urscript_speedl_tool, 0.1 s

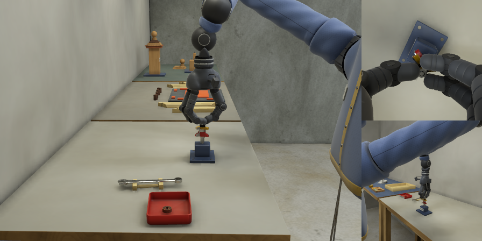R 71 321 1301, 0 100 0, -93 1 -37, 2, tips 0 -14 159, 15 7 158, -15 14 161. Base. Camera 440, 0 23 97, 100 1 0

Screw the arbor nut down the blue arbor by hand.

speedl(in_tool([0.005, 0.000, 0.000, 0.00, 0.01, -0.12]), a=5)
rq_move(255)
set_thumb([0.000, 0.000, 0.000])
set_index([0.000, 0.000, 0.000])
set_middle([0.000, 0.000, 0.000])
set_base([0.000, 0.000, 0.00])
